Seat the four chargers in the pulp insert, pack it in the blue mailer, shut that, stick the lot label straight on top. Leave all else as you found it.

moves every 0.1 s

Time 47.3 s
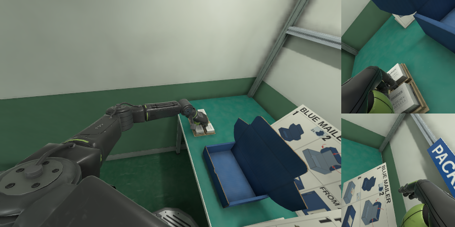C545 R637557289500600501545499589096t515488623i521606624m504606625r487607622l472604602e628553204 L543647367501599510401502484028t515484624i515428625m506455563r490457557l478458552e450586331

Lt500494499i500503499m500501501r500501501l501501501
Lm500501503r500501502l501501502
Lt500493499i500504499
Ri499500500m500491500r500498500
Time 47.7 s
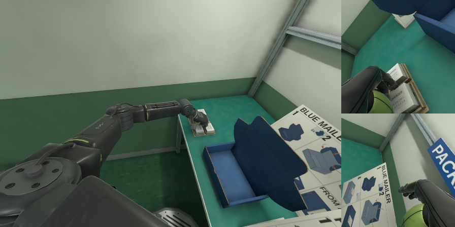C545 R637558289500600501545499589096t515488623i521606624m504606625r487607622l472604602e628553204 L543647367500600510401502484028t515485624i515428625m506456566r490458559l479459553e450586331

Ri497500500m500470494r500475500l501490505
Ri495500500m501447474r501445484l504460505 Li501504500
Ri495500500m502450454r502441459l507438483
Rm502471458r502463446l506449456
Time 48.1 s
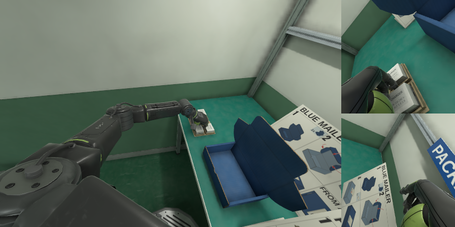C545 R637557289500600501545499589073t515488623i516605624m505547589r489544593l477549598e628553204 L543647367500599510401502484028t515485624i515428625m506456566r490458559l479459553e450586331

Rr501488463l503477457
Rm500499492r501499485l500498474
Rr500501497l500500494
Rm500500499r500500498l501500498 Lr500500501
Rl501500498 Lt501488499i501509499r499500500
Lt501485499i501511498m500500498r500500499l500500499
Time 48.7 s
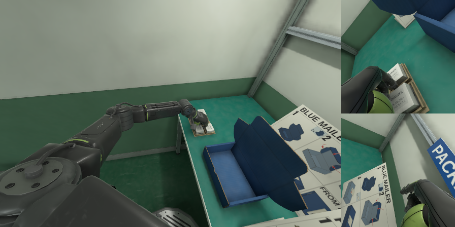C545 R637557289500600501545499589072t515488623i515605624m506544575r490540566l479539561e628553204 L544647367501599510401502484028t515485624i515428625m506456566r490458559l479459553e450586331

Lt501486499m500499498r500499498l500500498
Lt501487498i501509498m500499498r500499498
Lt501489499i501507499m500499498r500499498l500499499
Lt501490499i501506499
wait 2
R500499498t500501501i500498501 Lt501491499m500501501
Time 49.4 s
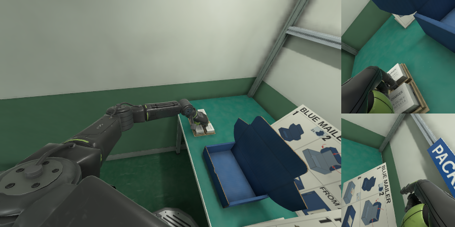C545 R637557289500600501545499589072t515488623i515605624m506544575r490540566l479539560e628553204 L543647367500599510401502484028t515485624i515428625m506455563r490457556l478458551e450586331

R505499490t500512502i500490502 Lt500496500i500503500
R512500480t500512501 L498502499t500501500i500499500m500499500
R520507470t500506501 L498498499t500502500i500497500m500499499
R525515464i500497500 L498491499t500504500i500495500e498493503
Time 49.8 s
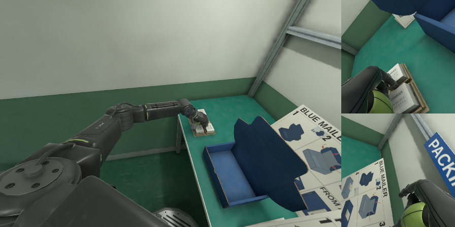C545 R642559281500600501545499589057t515498624i515595626m506544575r490540566l479539560e627553195 L543647366500600510401502484031t515486624i515426625m506454563r490457556l478458551e450586331

R527520460500498500500 L497479498500498500500t500512500i500486500m500501503r500501502l500501502
R527523460500495500500 L495469495500496500500t500515500i500481500m500501506r500501503
R527526461500493500500t500500499 L488464486499493499500t500510500i500486500r500502506l501502505
R526528463500492500500t500502500 L483461478498491499500m500500506r500501504l500501504
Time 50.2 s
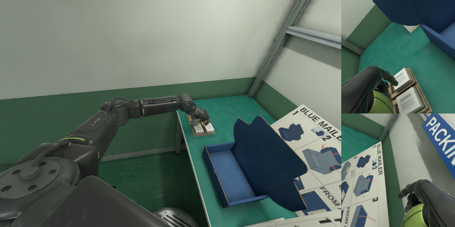C545 R655570265500600501540499592057t515497625i515594626m506544575r490540566l479539560e620550176 L541636363500600509402502479053t515499624i515408626m506456568r490458560l478459554e444580333

R525530464500492500500t500503500 L479462473497489500500m500501505r499499504l500500503
R525532465500491500500i500497500m500500499 L478464471497489500500m500501505r500500502l500500502
R524535467500490500500t500509501i500489501m500500497r500501498l500500498 L478464470498489500500r500500502
R522538469500488500500t500502500i500498500m500499500r500501500l500500499 L478464469498488500500e479486499
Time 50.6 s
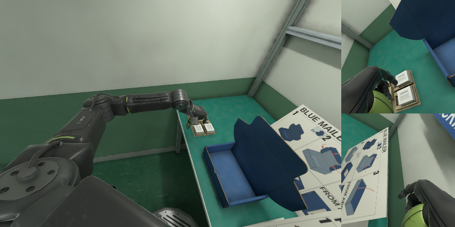C545 R666584250499600501527499596050t515501625i515590626m506544573r490540565l479539560e616546168 L532620351499600506407502463053t515500624i515407625m506457574r490458564l478460558e432575333

R520541471500487500500t500509500i500492500m500500498r500500498l500501498 L478463470497488500500r500501501l501500501e484483500
R518542472500487499500t500496499i500507499m500500502r500500501l500500501 L479462472497489500500r500501501
R514544473500487499500m500500501 L480461473497490500500r500501501
R512545474500486499500 L480460474497491499500r500501501l500501501
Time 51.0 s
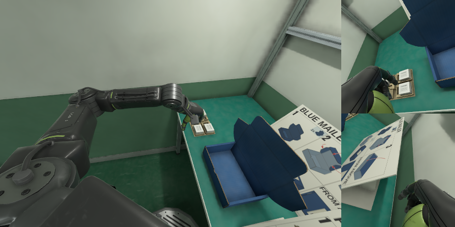C545 R674604238499600501508499600050t515502625i515591626m506544574r490541565l478539559e616547168 L523604339500600503415501448053t515500624i515407625m506457574r490459565l479460559e426569333

R510546476500486500500 L480461476498492500500
R508547476500487500500 L481465478498492500500
R506546477500488499500 L485475482498494500500
R504543479499489499500 L489487487
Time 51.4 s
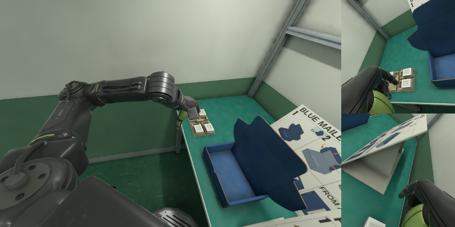C545 R679624228499600501489499599053t515500624i515593625m506543574r490541566l478539560e620553176 L516590330501600501421501439053t515500624i515407625m506457574r490460566l478461559e422563333

R502535485499493499500 L493495493
R501525492
R500512496 L498499499
hold
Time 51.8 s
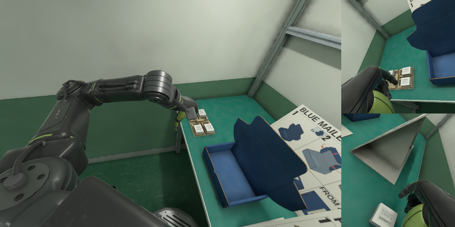C545 R680636223500600500483500599053t515500624i515593625m506543574r490541566l478539560e622558181 L514589328500600500421500438053t515500624i515407625m506457574r490460566l478461559e421562332

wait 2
L499499500
hold
R498498500
R497497500 L498499499
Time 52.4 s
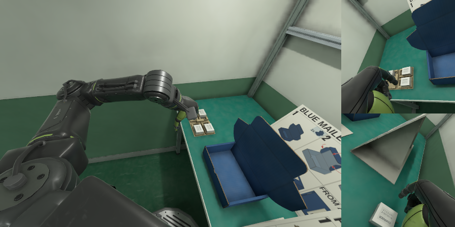C545 R680636223500600500483500599053t515500624i515593625m506543574r490541566l478539560e622558181 L514589328500600500421500439053t515500624i515407625m506457574r490460566l478461559e422562332

hold
hold
hold
R499508499t500505500i500495500
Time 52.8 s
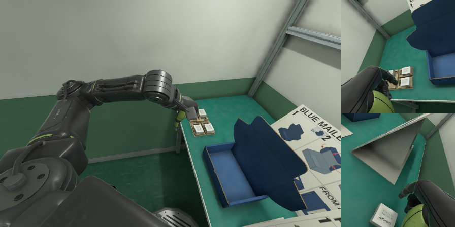C545 R680636223500600500483500599053t515500624i515593625m506543574r490541566l478539560e622557180 L514589328500600500421500439053t515500624i515407625m506457574r490460566l478461559e422562333

R499517499t500512500i500488500
R499521500t500512500i500488500 L499499500
R499520500t500511500i500488500
R499515499t500510500i500495500
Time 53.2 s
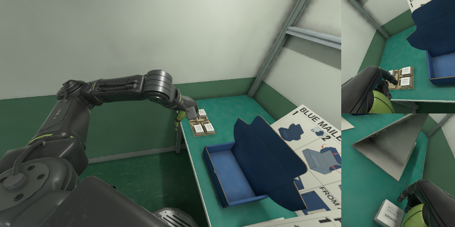C545 R680644223500600500483500599034t515512625i515580625m506543574r490541566l478539560e623562184 L514589328500600500421500439053t515500624i515407625m506457574r490460566l478461559e422562332

R498509499t500503500i500495500
R498504499t500502500i500496500
Rt500502500i500499500
Rt500510498i501490498m500500499r500500499l501500499
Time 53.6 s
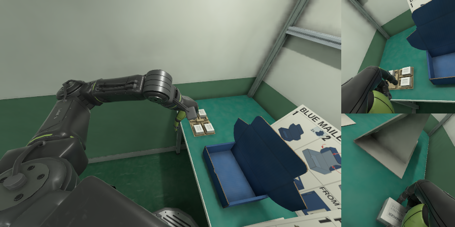C545 R680647223500600500483500599027t515517625i515576625m506543574r490541566l478539560e623564186 L514589328500600500421500439053t515500624i515407625m506457574r490460566l478461559e422562332

Rt501521495i502479495m500500497r500500497l501500497
Rt502524494i503475493
Rt502520496i503479495m500500497r500500497l501500497
Ri502480496m500500497r500500497l501501497
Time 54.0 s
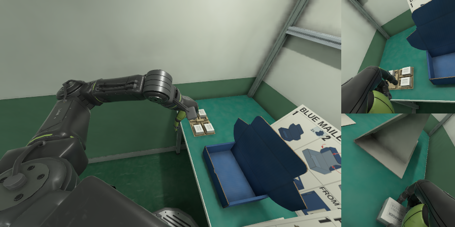C545 R680648223500600500483500599025t515519624i516574625m506544570r490540562l479539556e623564186 L514589328500600500421500439053t515500624i515407625m506457574r490460566l478461559e422562332

R499496500t501517497i501482497m500500497
R499486502500502500500t501515497i501484497m500500497r500500497l500500498
R499475506500505500500t501513498i502486498m500500497l500500498
R499467516500508499500t501510498i502489498m500500497r500501497l500500498
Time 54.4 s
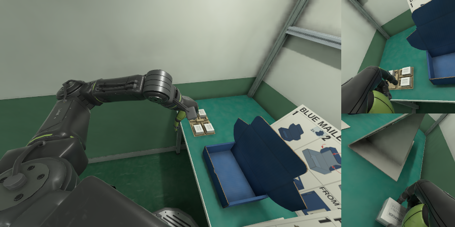C545 R680641225500600500488500599025t515519624i515574625m506544567r490540559l479539553e622561183 L514589328500600500421500439053t515500624i515407625m506457574r490460566l478461559e421562332

R499462527501510499500t501508499i501491499m500500497l500501498
R499460534501510499500t500507499i500492499
R498460538501509499500t500507499i500493499m500501498r500501499l500501499
R496462539501509499500m500501500l500501500
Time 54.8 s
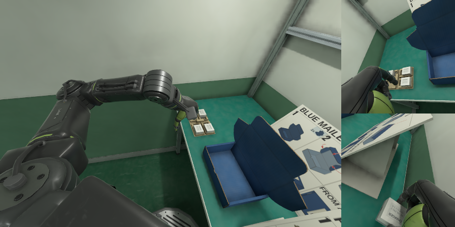C545 R680625240501600501502499600026t515518624i515575625m506544564r490542557l478541552e621554178 L514589328500600500421500439053t515500624i515407625m506457574r490460566l478461559e422562332

R495462539501509499500t500506499
R493463539501508499500i501494499r500501501
R492463539501508499500m500500501l500500501
R490463540501508499500t500508499i501493499
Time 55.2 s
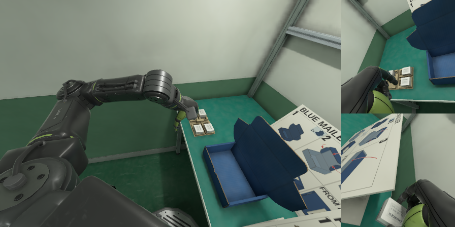C545 R677609257503600502514498599027t515518624i515575625m506545565r490543558l478541552e622554179 L514589328500600500421500439053t515500624i515407625m506457574r490460566l478461559e422562332

R489464539501508499500t501510499i501491499r499500500
R488464539502508498500t501511498i501489498m500500499r499500499l501500499
R487464538501508498500t501511499m500500498r500500498
R485465539501508499500t500510499i501490498l500501499
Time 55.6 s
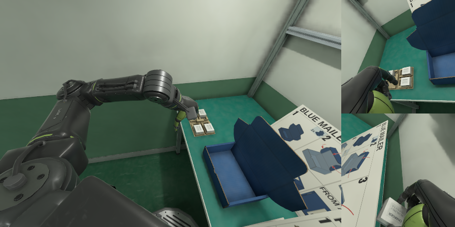C545 R673594274505600503526496597026t515518624i515574625m506545564r490542557l479541552e624555185 L514589328500600500421500439053t515500624i515407625m506457574r490460566l478461559e422562332

R483465539501508499500t500509499r500501499l500501499e508498525
R481466538501508499500i501491499
R480466538501508499500t501509499i501492499
R478468538501508499500t501508499
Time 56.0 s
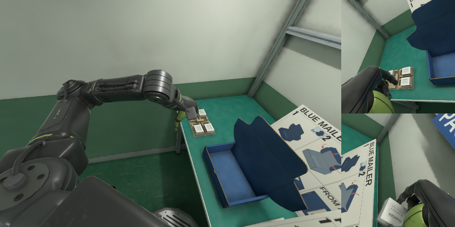C545 R665580291506600503537495593026t515518624i515575625m506545563r490543556l478542551e627554197 L514589328500600500421500439053t515500624i515407625m506457574r490460566l478461559e422562332

R476468538501508499500i501492499
R473469537501509500500i501493499
R471471537501509500500t500507499m500500501l500499501
R469473536501509499500r500499501
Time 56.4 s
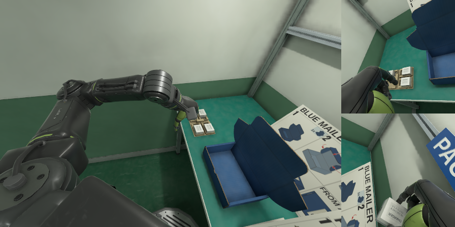C545 R654567307507600504549493587026t515518624i515575625m506545563r490543556l478541551e628551212 L514589328500600500421500439053t515500624i515407625m506457574r490460566l478461559e422562332

R467475536501509500500e495486539
R465478535501510500500t500508499i500492499l501500500
R463481534501510500500
R460485534501510500500
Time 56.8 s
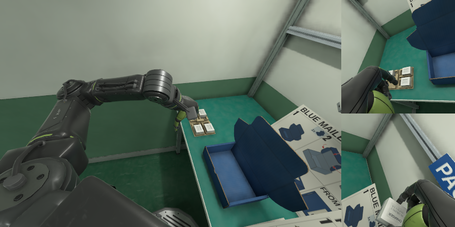C545 R641559321507600504560492580026t515518624i515575625m506545564r490542557l478541552e625545229 L514589328500600500421500439053t515500624i515407625m506457574r490460566l478461559e422561332

R459488532500510500500
R457493530500510501500
R455498529501510501500t501506499i501494499e481487536
R454503527501510501500m500500501l500500501e479487535
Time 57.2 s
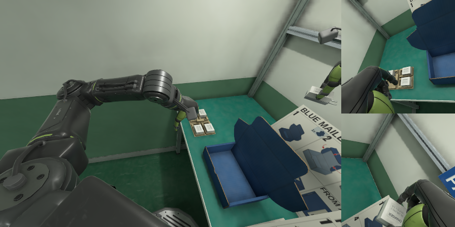C545 R621557336507600504573493568027t515518624i515575625m506545564r490542557l478541552e618541245 L514589328500600500421500439053t515500624i515407625m506457574r490460566l478461559e422562332

R454506525500510501500r500500501e476493536
R454513522500510501500t500508499i501493499e475499535
R454517520500510501500t500510499i501491499r500500499
R456522518500509502500i501490498m500500499l500500499
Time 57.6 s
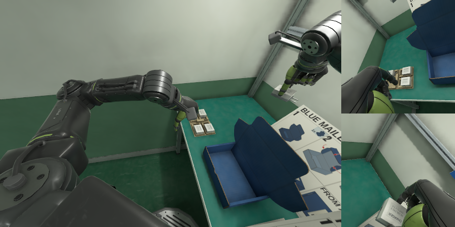C545 R601563346505600503582494557026t515518624i515575625m506545565r490542557l478541552e608539260 L514589328500600500421500439053t515500624i515407625m506457574r490460566l478461559e422562332

R458526516500509502500r500501498
R459530514500509501500m500500498
R461532512499509501500t501509499i501492499
R463535510499509502500
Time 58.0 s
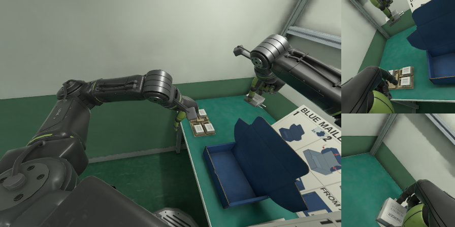C545 R584577353503600501589497545026t515518625i515574625m506545563r490543556l478541551e596545272 L514589328500600500421500439053t515500624i515407625m506457574r490460566l478461559e422562332

R465537509500508502500e472515521
R467540508500508501500
R469541507500508501500t500508499
R472544505500508501500
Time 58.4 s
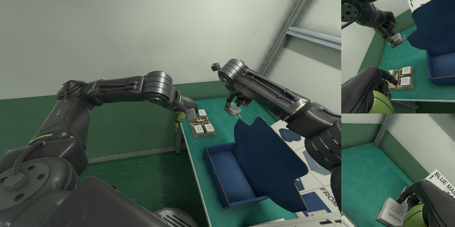C545 R570596357501600500594499534026t515518625i515575625m506545563r490543556l478541551e585553279 L514590327500600500421500439053t515500624i515407625m506457574r490460566l478461559e422562331

R475544504500508501500i500492499e471521512
R479544503500508501500m500500501e472517510
R483541502500508501500
R489533500500507500500t500507499i501493499r500500501
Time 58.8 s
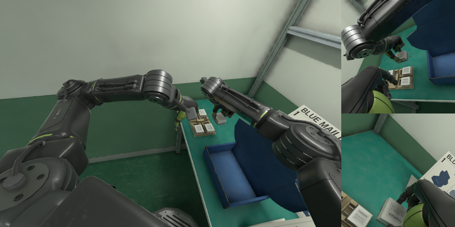C545 R561614359500600500598500522026t515518625i515575625m506545564r490543556l478541551e573561284 L514589327500600500421500439053t515500624i515407625m506457574r490460566l478461559e423561332

R494525499500505500500
R499513498t500506499m500500501r500499501l501500501
Ri501494499
R501498498501500500500
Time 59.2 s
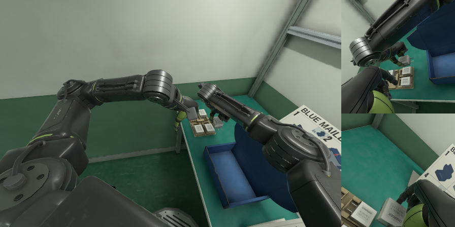C545 R560619359500600500598500519027t515518624i515575625m506545564r490542557l478541552e569565284 L514589327500600500421500439053t515500624i515407625m506457574r490460566l478461559e423562332

Rt501508499i501493499
Rt501510499i501491499
Rt501511498i501490498m500500499r500501499l500500499
Ri501489498
R501499498i501490498
R502499497m500501499l500501499
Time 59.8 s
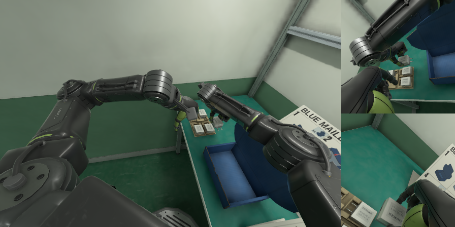C545 R560619359500600500598500519026t515518624i515574625m506545564r490543557l478541551e570565284 L514589327500600500421500439053t515500624i515407625m506457574r490460566l478461559e423562332

hold
Ri501489498r499500499
hold
Rt501512498i501488498
L500502498500499500500i500499500
L499509496500496500500
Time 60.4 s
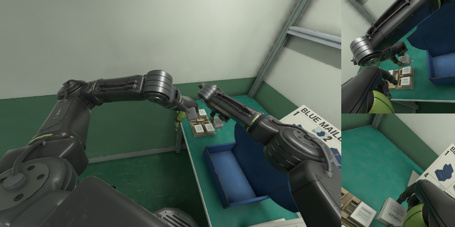C545 R560619358500600500598500519026t515518624i515574625m506546563r489543556l478542551e570566284 L514589327500600500421500438053t515500624i515407625m506457574r490460566l478461559e423562332

Rt501511498 L497515493501494500500
L494515491501493500500
L493512492500494500500
L496505495
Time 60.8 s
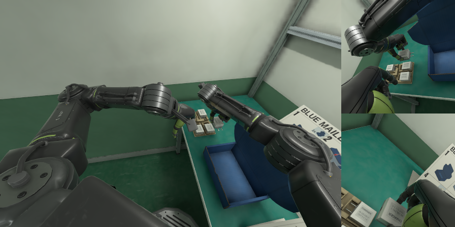C545 R560619358500600500598500519026t515518624i515574625m506546563r489543556l478542551e570566284 L512596325500600500427500431054t515500624i515406625m506457574r490460566l478461559e422565331

hold
hold
hold
hold
L501499498
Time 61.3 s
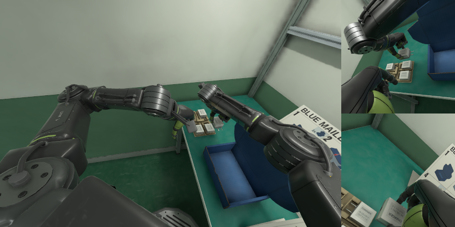C545 R560619358500600500598500519026t515518624i515574625m506546563r489543556l478542551e570566284 L512596325500600500428500431054t515500624i515406625m506457574r490460566l478461559e422565331

L502499497e501497501
hold
hold
hold
B500501500
